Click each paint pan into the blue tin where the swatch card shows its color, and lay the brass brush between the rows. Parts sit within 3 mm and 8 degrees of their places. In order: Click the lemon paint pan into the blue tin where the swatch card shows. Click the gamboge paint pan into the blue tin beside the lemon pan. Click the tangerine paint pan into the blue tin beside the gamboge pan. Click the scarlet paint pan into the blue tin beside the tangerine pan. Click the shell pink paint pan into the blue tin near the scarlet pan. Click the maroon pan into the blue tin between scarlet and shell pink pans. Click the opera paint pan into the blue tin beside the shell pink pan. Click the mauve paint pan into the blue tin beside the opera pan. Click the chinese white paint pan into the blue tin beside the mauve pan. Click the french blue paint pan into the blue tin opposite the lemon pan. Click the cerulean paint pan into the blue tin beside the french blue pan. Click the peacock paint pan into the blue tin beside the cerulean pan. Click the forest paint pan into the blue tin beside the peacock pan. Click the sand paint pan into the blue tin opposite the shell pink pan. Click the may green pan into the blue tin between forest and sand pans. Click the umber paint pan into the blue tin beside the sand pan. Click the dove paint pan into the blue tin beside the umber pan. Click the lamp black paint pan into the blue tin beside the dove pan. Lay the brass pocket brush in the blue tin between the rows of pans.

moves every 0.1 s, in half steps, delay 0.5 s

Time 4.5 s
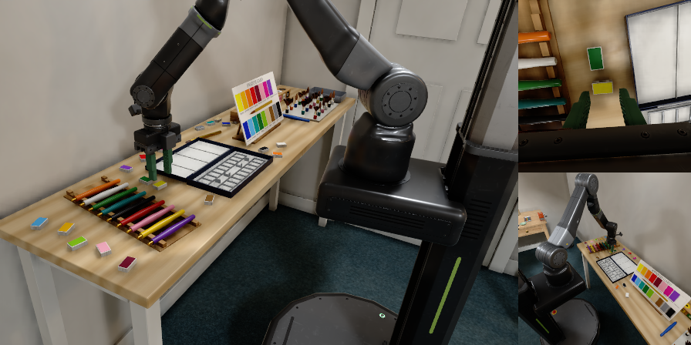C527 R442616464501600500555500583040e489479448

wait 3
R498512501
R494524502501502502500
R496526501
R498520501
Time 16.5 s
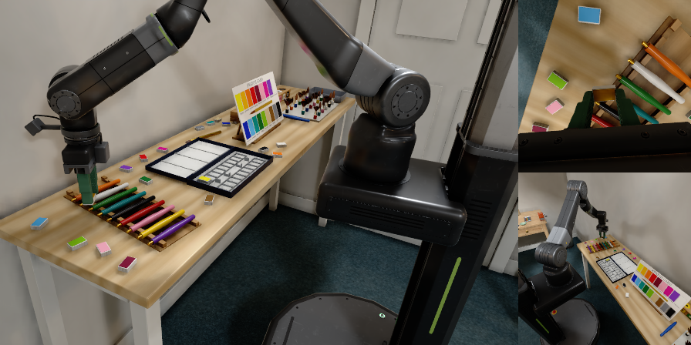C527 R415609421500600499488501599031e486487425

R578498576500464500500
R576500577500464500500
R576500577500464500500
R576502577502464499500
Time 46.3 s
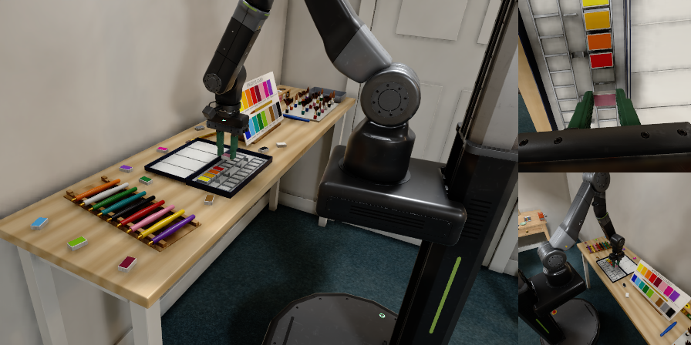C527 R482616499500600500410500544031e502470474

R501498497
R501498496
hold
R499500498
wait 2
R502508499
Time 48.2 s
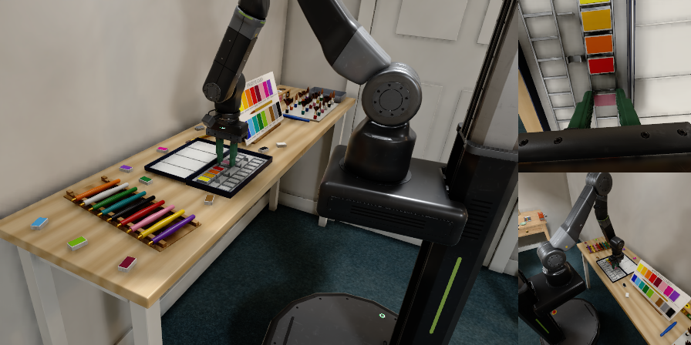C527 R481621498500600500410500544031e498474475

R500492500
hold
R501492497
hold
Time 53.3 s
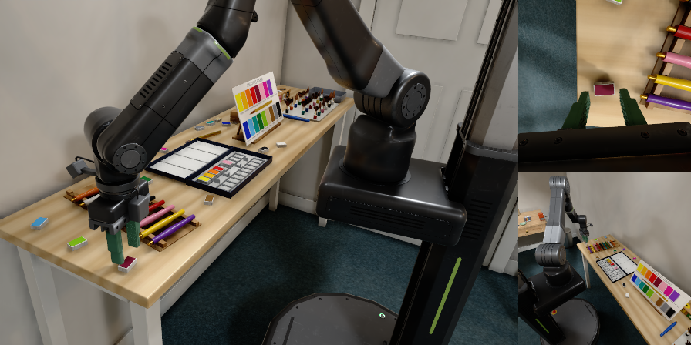C527 R444616387500600500528500596041e498484402

R502514499
R503508501
hold
hold
R502498499501498502460
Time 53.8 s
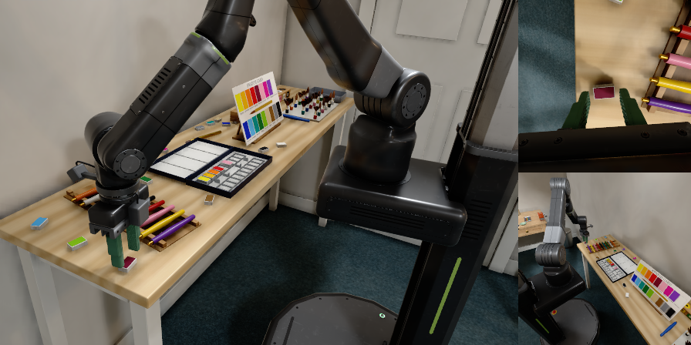C527 R444618387500600500528500596041e497486401

hold
R503498501500500500500
hold
R501498502
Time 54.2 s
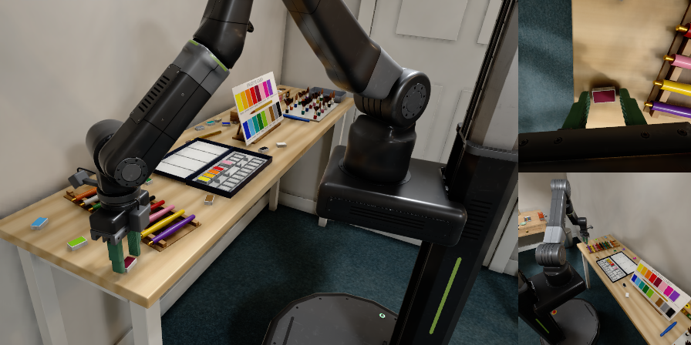C527 R444622387500600500528500596041e496488401

hold
hold
hold
R503478501500498500500
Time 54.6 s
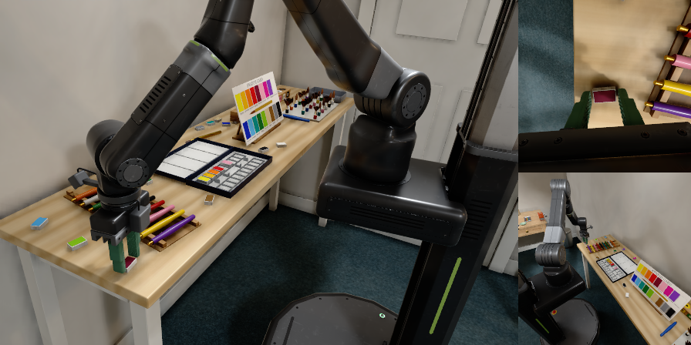C527 R444622387500600500527500596031e496488401

R504458507500492500500
R515442535500480500500
R524440566500470500500
R530454589500464500500
R536474602500464500500
R537490606502464499500
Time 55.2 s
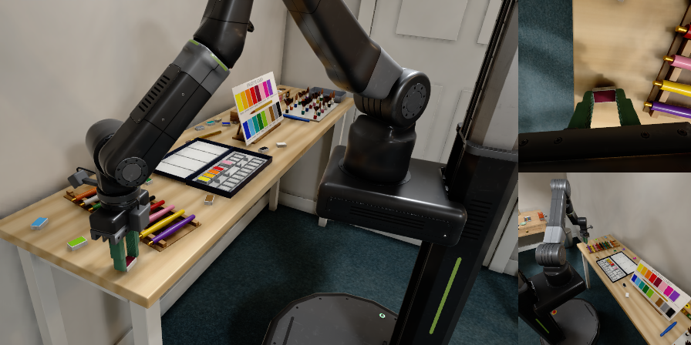C527 R443620387500600500527500596031e497487401

R537496606502464499500
R537498606500462500500
R539498607500462500500
R539498607502462499500
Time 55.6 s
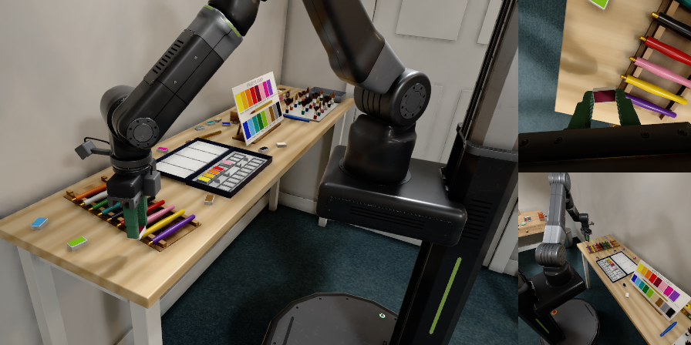C527 R448609399500600500507500600031e502476410

R537500606502464499500
R537498606500464500500
R537498608500462500500
R537498608501462502500
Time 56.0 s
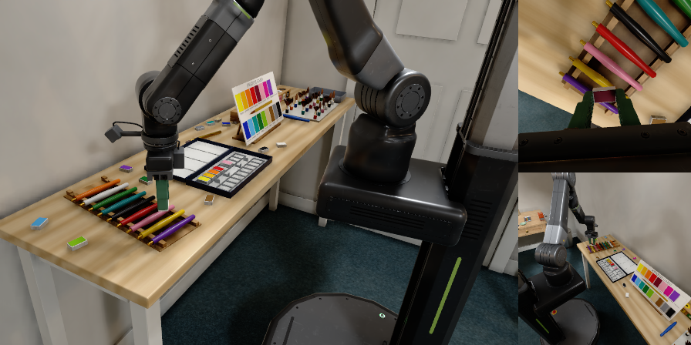C527 R455608421500600500480500598031e503470422

R537500606502462501500
R539500605502462499500
R537500606502464499500
R537504606502464499500
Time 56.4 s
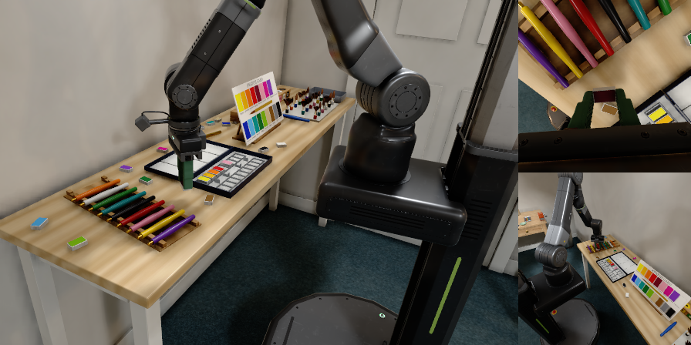C527 R463608444500600499455501589031e503466435

R536510602502464499500
R531520589500466500500
R526528571500470500500
R515530543502480499500
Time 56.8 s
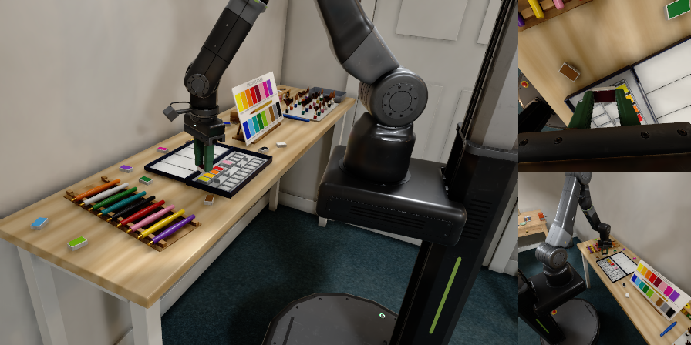C527 R470608467500600500432500573031e504465450

R507526517502488499500
R503514503
hold
hold
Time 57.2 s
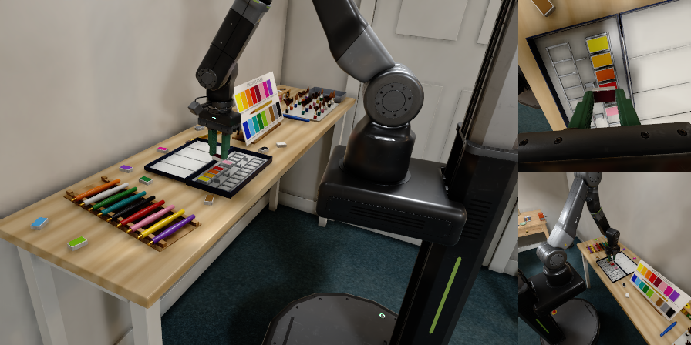C527 R478611488500600499415500553031e504466465

hold
hold
hold
R501498496
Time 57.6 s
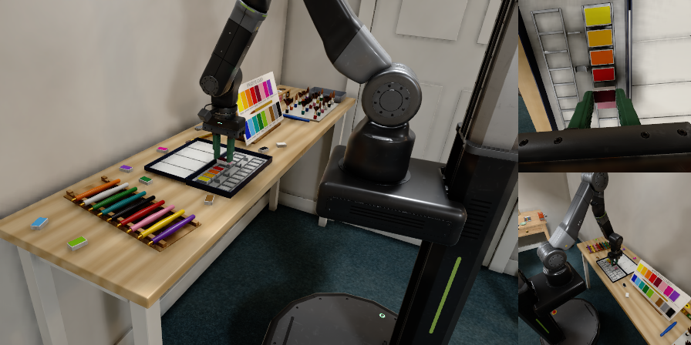C527 R479616494500600500410500544031e501470470

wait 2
R500500500
hold
R502500499
R503508501
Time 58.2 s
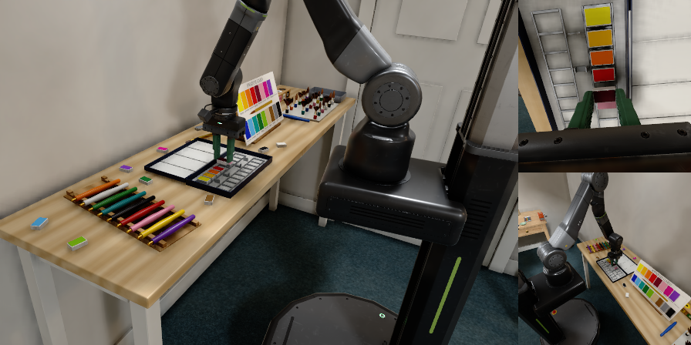C527 R479616494500600500410500544031e501470470

R501516502501498502500
R498518501
R500516500500500500500
R502520499
R502522499
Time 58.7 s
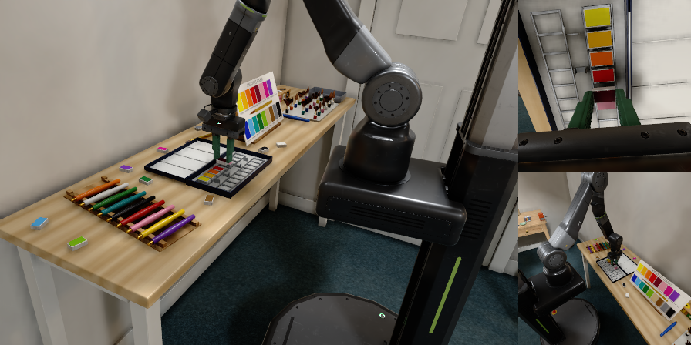C527 R479616494500600500410500544031e500471470

R502524499
R500528500
R500530500
R500528500
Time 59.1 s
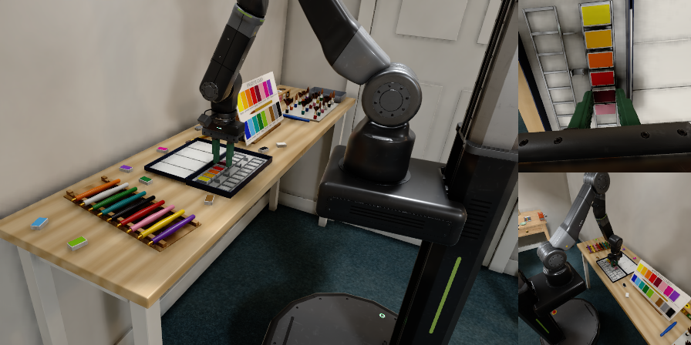C527 R479620494500600500410500543031e498473471

R500518500
R500506500
R500498500
R500492500
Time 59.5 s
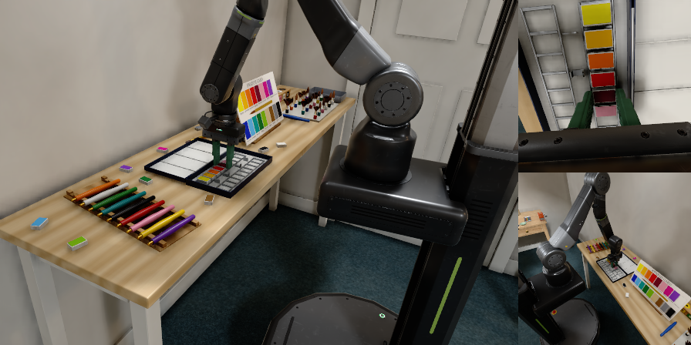C527 R479621494500600500410500543031e497474472

hold
R502492499
hold
hold
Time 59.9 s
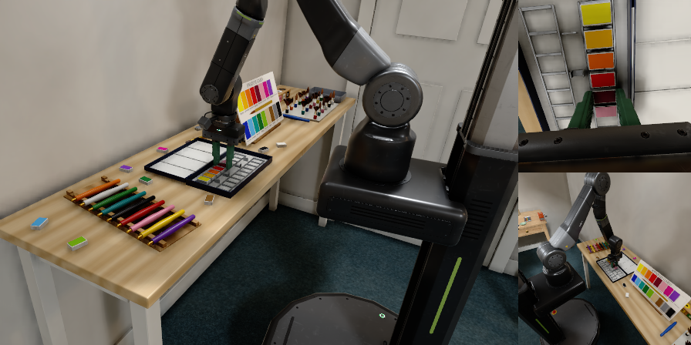C527 R479621494500600500410500543031e497474471

hold
R502494499500500500510
hold
hold
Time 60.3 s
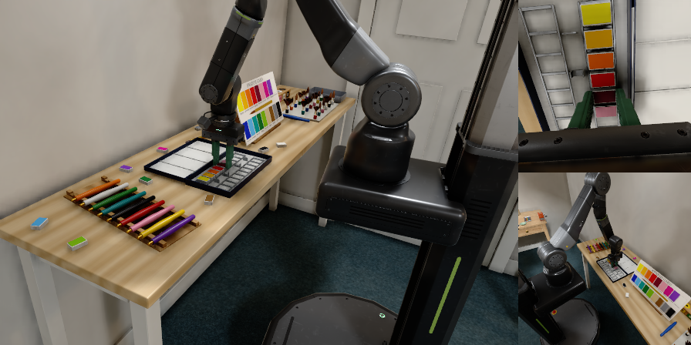C527 R479621494500600500410500543031e497474471

hold
R502494499
hold
R500496500
R498480501
R493462504500498500500
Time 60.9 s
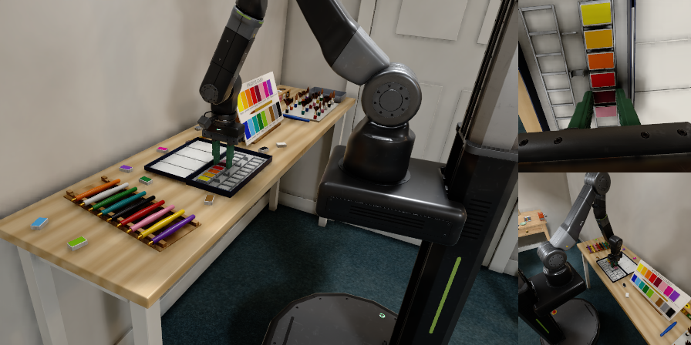C527 R479621494500600500410500543039e497474471

R466450519500496500500
R433450535500494500500
R412464546500494500500
R405482550500494500500
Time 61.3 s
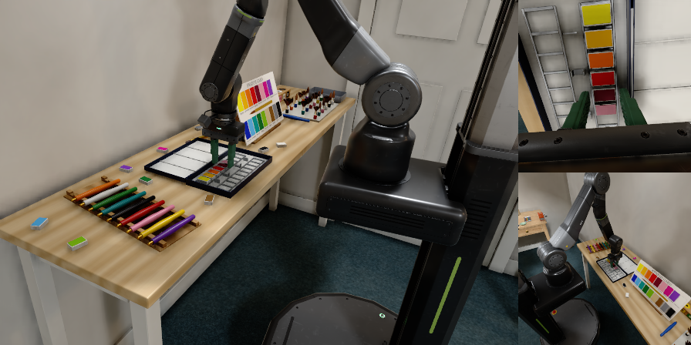C527 R479620494500600500410500543041e498473471

R403494553500494500500
R403500553501494502500
R403504551501494502500
R406510548501492502500
